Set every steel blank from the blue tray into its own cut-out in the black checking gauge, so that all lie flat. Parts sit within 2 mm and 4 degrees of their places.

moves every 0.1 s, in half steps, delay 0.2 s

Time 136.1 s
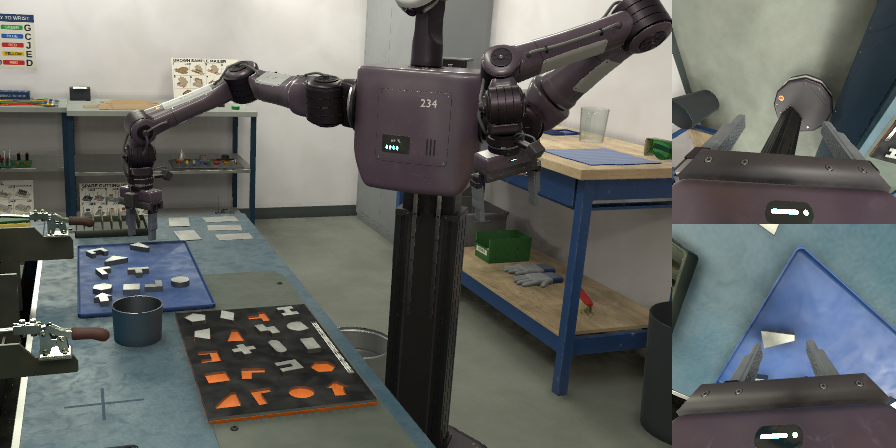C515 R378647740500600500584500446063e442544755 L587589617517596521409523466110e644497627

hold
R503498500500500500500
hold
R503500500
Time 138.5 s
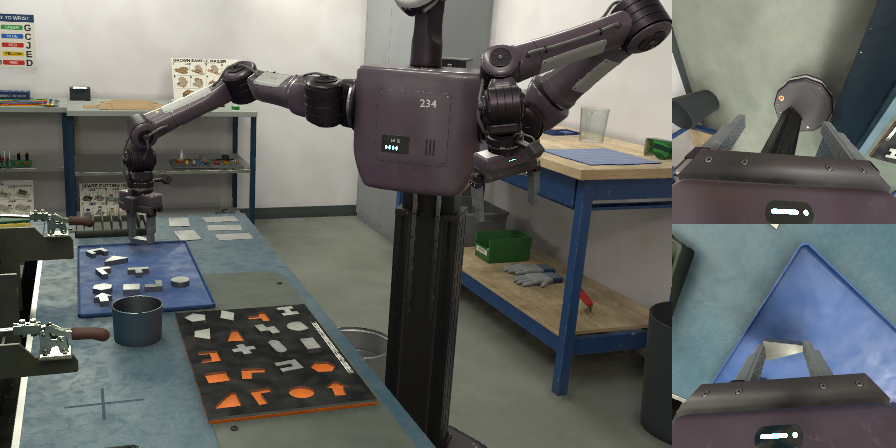C515 R379647737500600500587500451054e443543755 L587589617517596521409523466110e644497627

R544490423500462500500
R544494423500464500500
R545496424500464500500
R545496424498462499500
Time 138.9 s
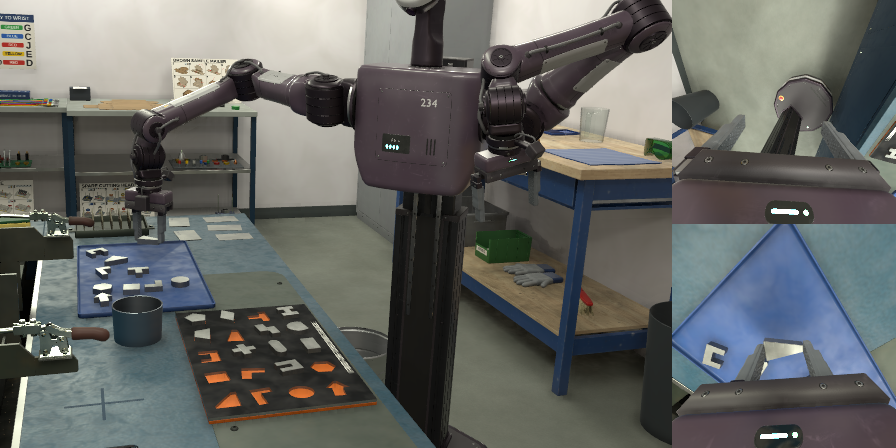C515 R389643721500600500597500477054e445542757 L587589617517596521409523466110e644496627

R545498424498464499500
R545498424500464500500
R544498423500464500500
R545498424500464500500e476514472
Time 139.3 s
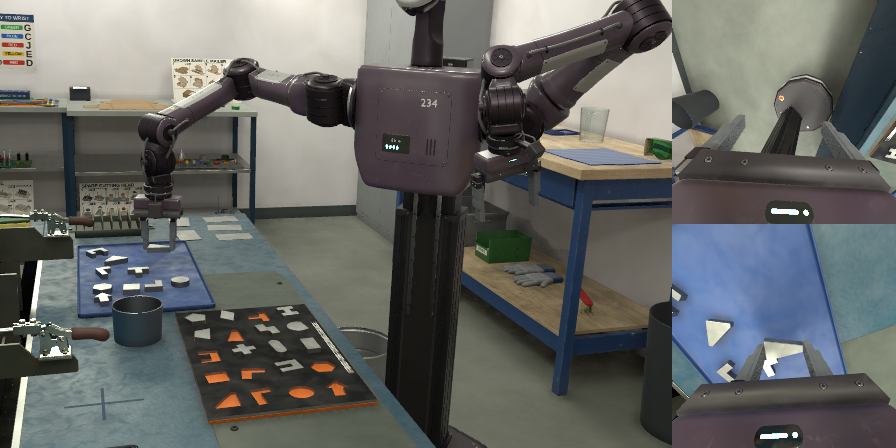C515 R400643702500600500600500509054e442541754 L587589617517596521409523466110e644497627

R545496424500462500500
R545496424498462499500
R545498424498464499500
R547498423500464500500
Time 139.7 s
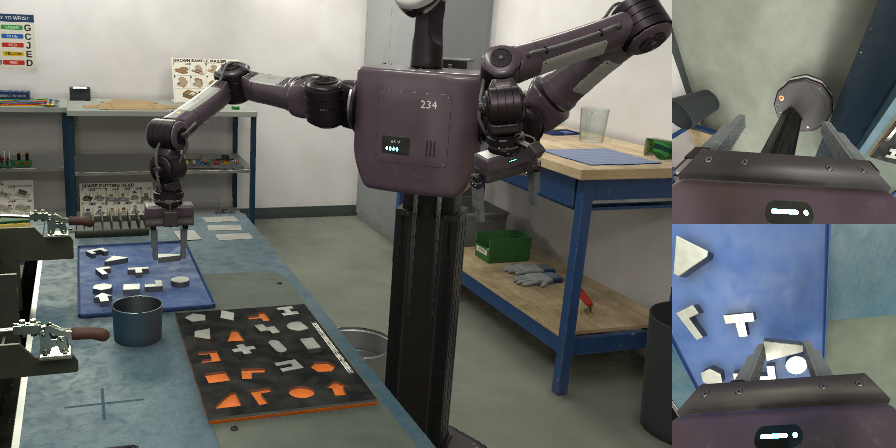C515 R410643685500600500593500537054e436544747 L587589617517596521409523466110e644497628

R545498424500464500500
R544498423499464502500
R544498426499464502500
R545496424500462500500
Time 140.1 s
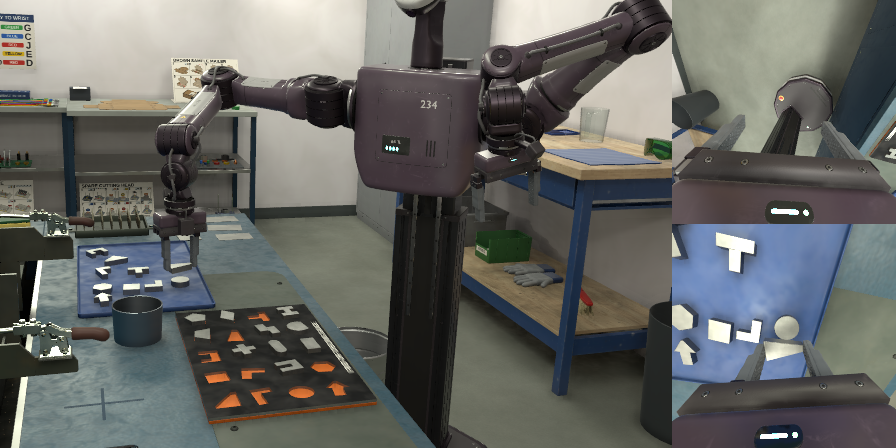C515 R419643668500600500579500561054e429547736 L587589617517596521409523466110e644497628

R545496424500462500500
R544498423500464500500
R545498424500464500500e481512421
R545498424500464500500e486508418
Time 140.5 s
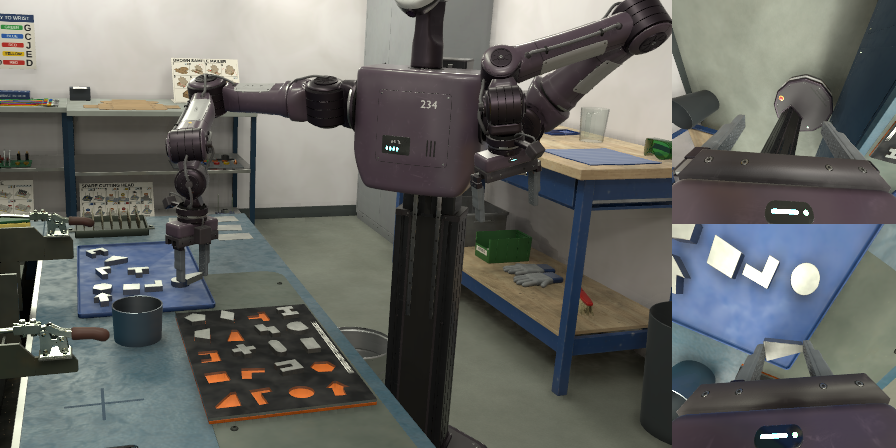C515 R429643651500600500559500581054e424551720 L587589617517596521409523466110e644497628

R545496424499464502500
R545498424500464500500
R545496424498464499500
R545498424498464499500e508500411
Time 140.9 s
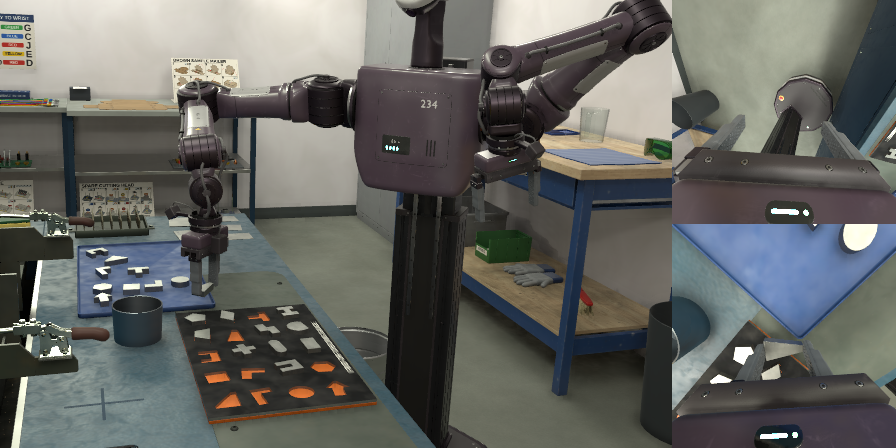C515 R439643634500600500534500594054e422553702 L587589617517596521409523466110e644497627

R545498424499462502500e513486408
R544498423499462502500e520484405
R543502427500464500500e525492412
R542506432500466500500e529502420
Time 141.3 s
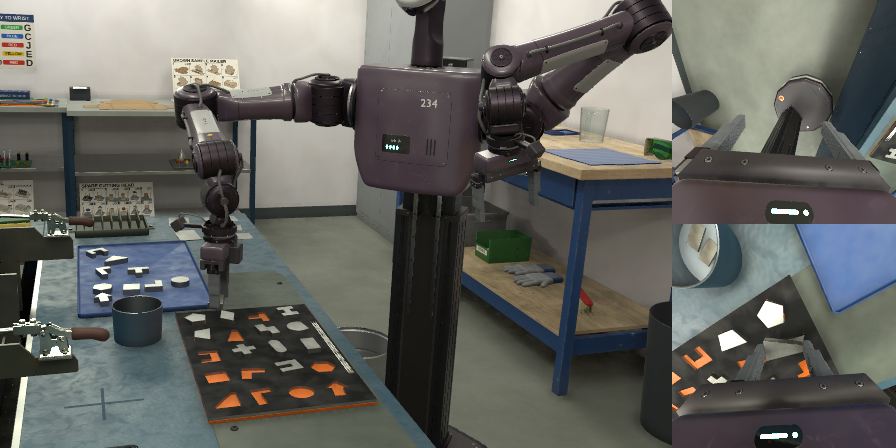C515 R449643617500600500505500600054e425552682 L588589617517596521409523466110e644496627

R534510443497472500500e526504437
R525514459497478500500
R514516478
R506518492500496500500
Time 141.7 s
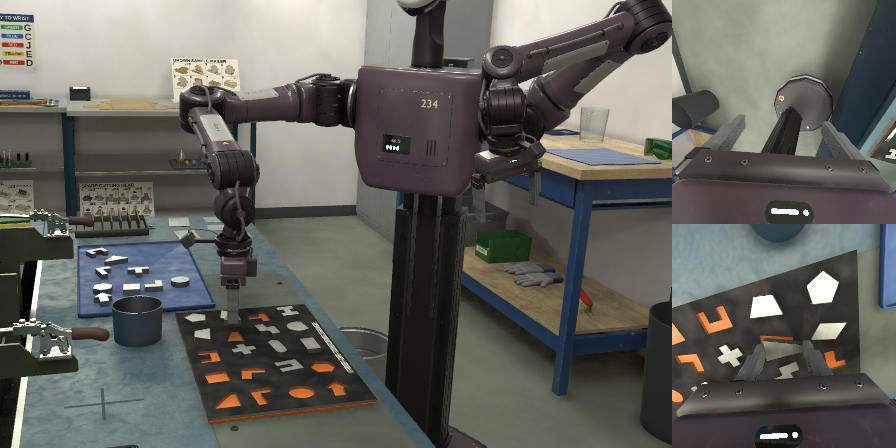C515 R456646605500600500485500599054e430552670 L588589617517596521409523466110e645497627

R502512501
hold
hold
hold
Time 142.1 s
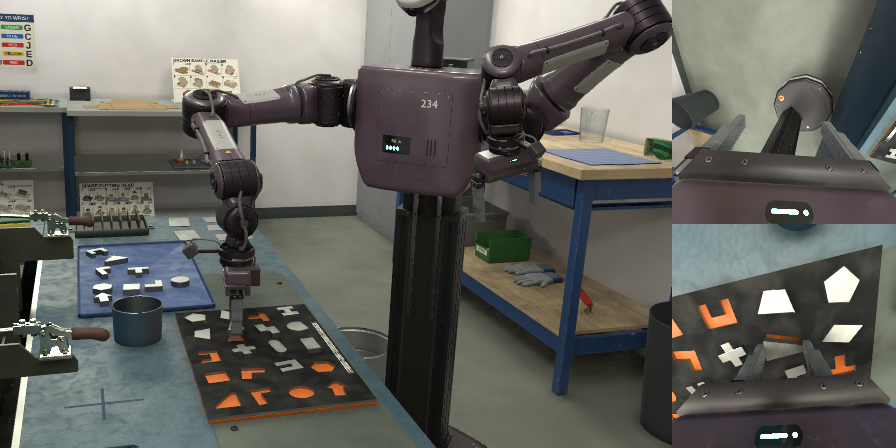C515 R457649603500600500481500598054e432554667 L588589617517596521409523466110e645497628

hold
R500498500
hold
hold
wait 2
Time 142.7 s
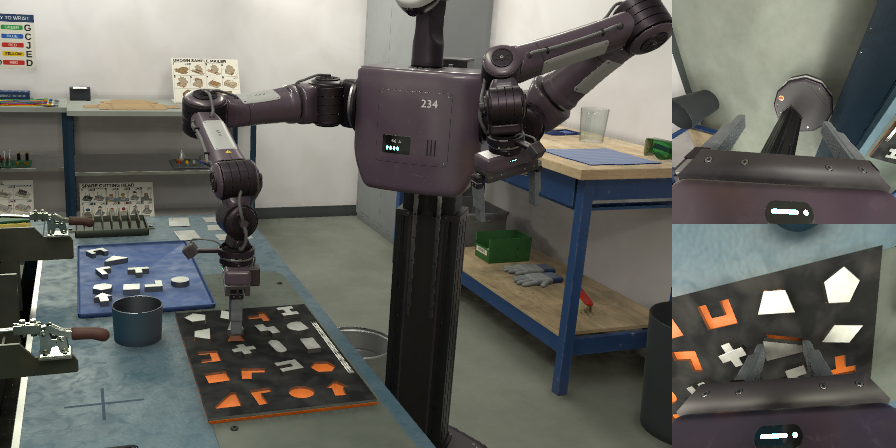C515 R457649603500600500481500598054e432554667 L588589617517596521409523466110e645497628

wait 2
R502504504
R502512504
R500514503
R502510501
R502508501
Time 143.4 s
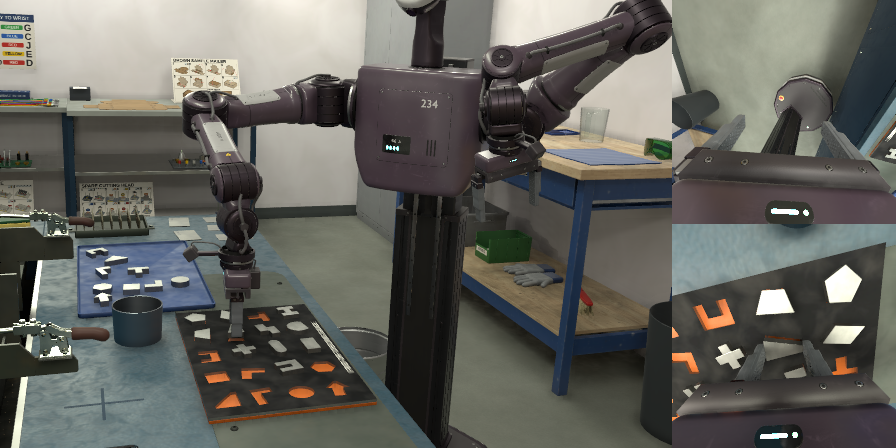C515 R457651603500600500481500598054e432555667 L588589617517596521409523466110e645497628

R502508501
hold
hold
hold
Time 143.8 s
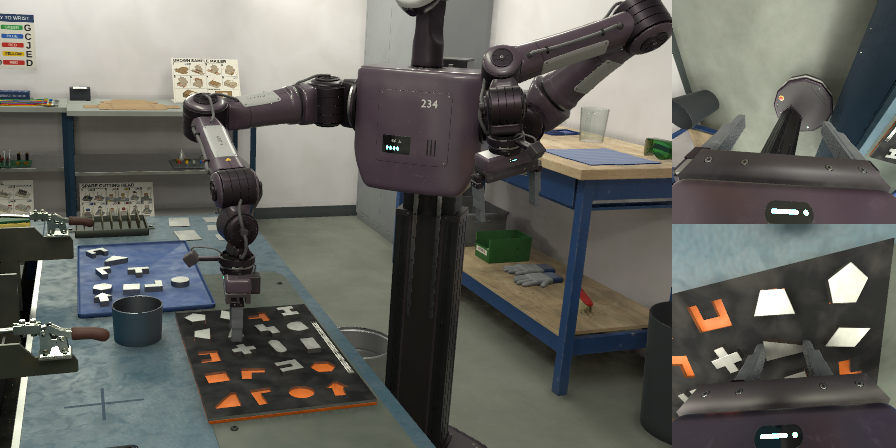C515 R457653603500600500482500598054e432555666 L588589617517596521409523466110e645497628

R500502503500500500510
R500502503500500500508
hold
hold
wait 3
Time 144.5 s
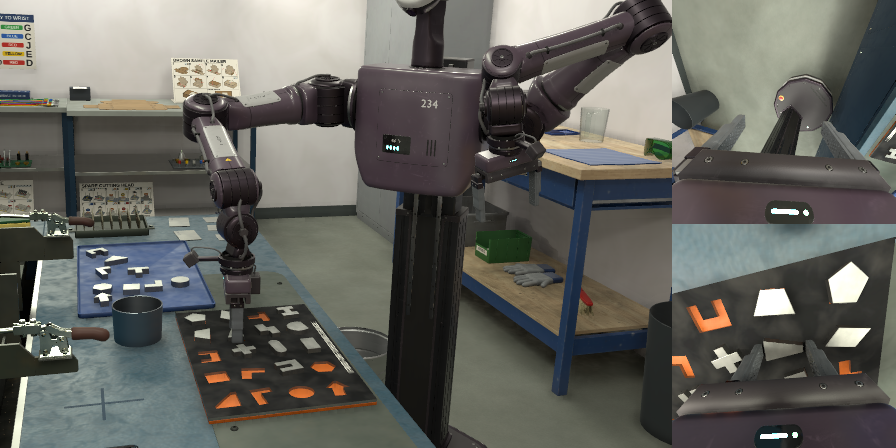C515 R457653603500600500482500598062e432556666 L588589617517596521409523466110e645497627

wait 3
R500482503
R497464508500500500497
R479456529500496500500
R459458557500492500496
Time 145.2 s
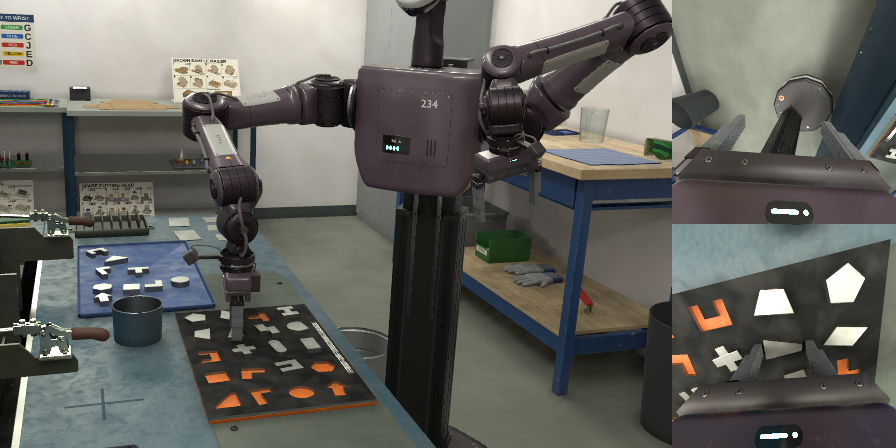C515 R457650604500600500482500598062e432554668 L588589617517596521409523466110e645497627

R443470578500490500500
R436484587500488500500
R435492589500488500500
R435496589500488500495
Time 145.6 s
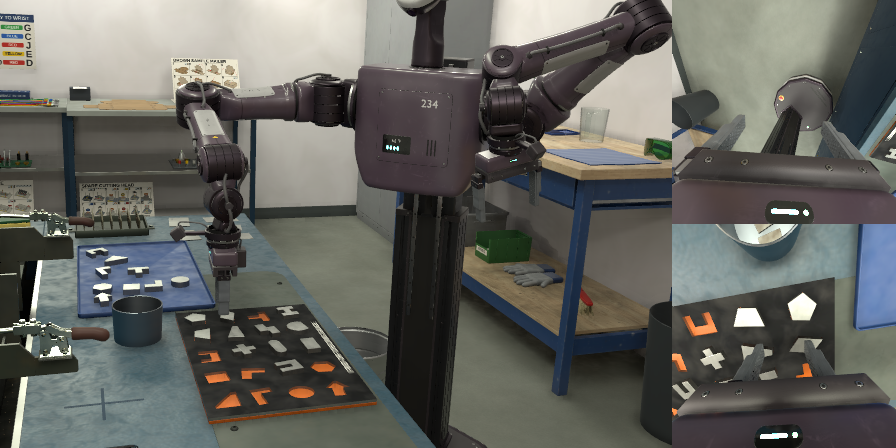C515 R445643619500600500474500597058e424551685 L588589617517596521409523466110e645497628

R435498589500488500500
R435500589502488501500
R437500590502488501500
R435498589500488500496
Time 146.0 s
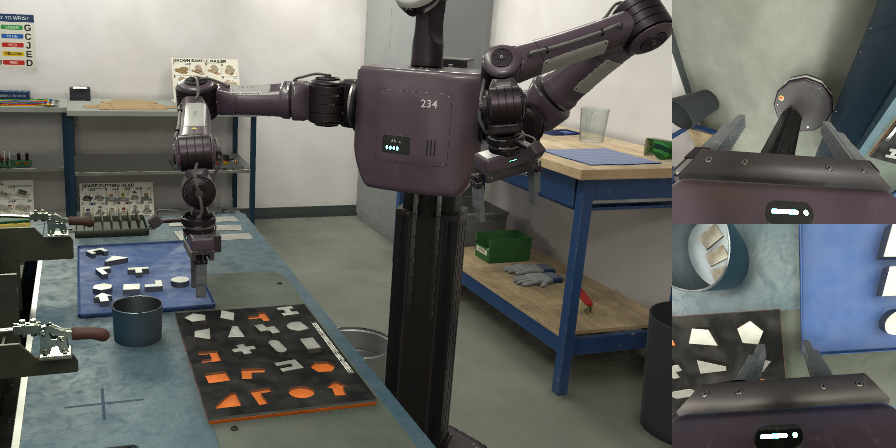C515 R432643635500600499466501594053e422550702 L588589617517596521409523466110e645497627

R435498589500488500500
R436498587500488500500
R436498587500488500500
R435498589502488501496
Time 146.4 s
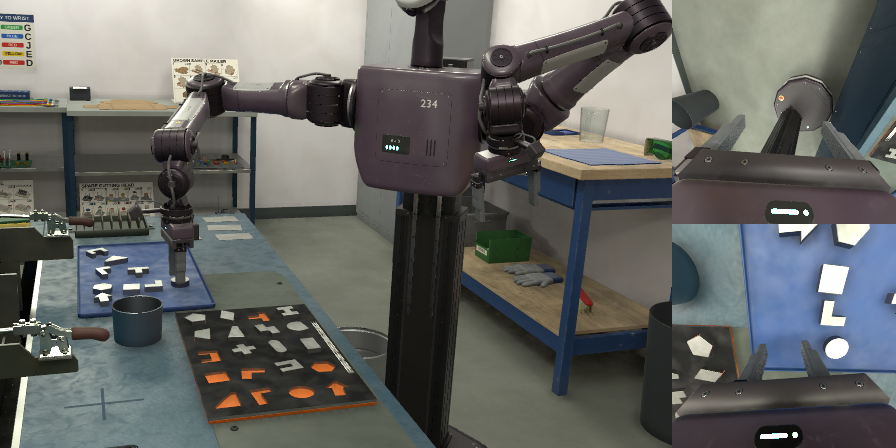C515 R417643655500600500458500591049e424549722 L587589617517596521409523466110e644497627

R437498590502488501500e524504552
R436498587500490500500e523508546 Le499502502
R439498584500490500500
R443498582500488500500
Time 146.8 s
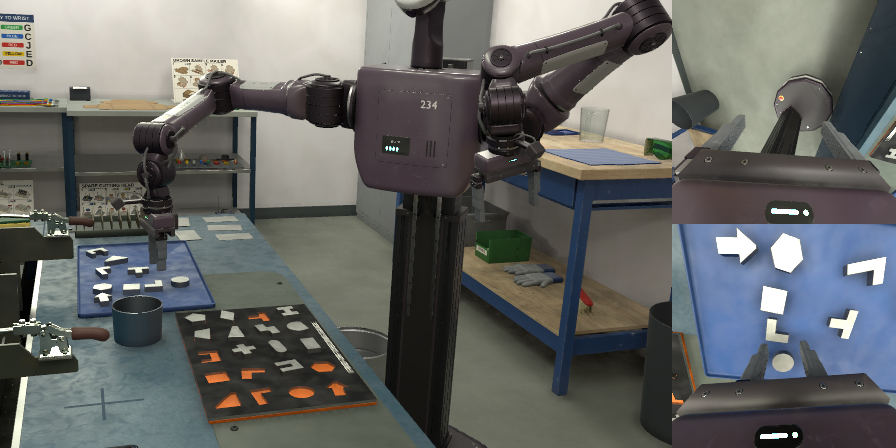C515 R402643674500600500450500586045e430549736 L587589617517596521409523466110e644497628

R444498580502488501500
R445498576502490501500
R445498576499490502500e507502510
R444498580499490502500e503502510
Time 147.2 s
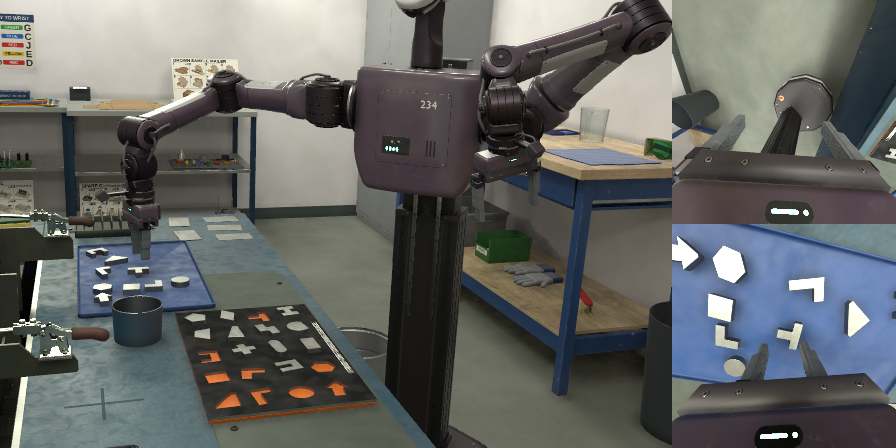C515 R389643692500600500442500582045e434549744 L587589617517596521409523466110e644497628

R440498582500488500500e499498494
R438498586502488501500
R435498586502488501500
R434498583500488500500
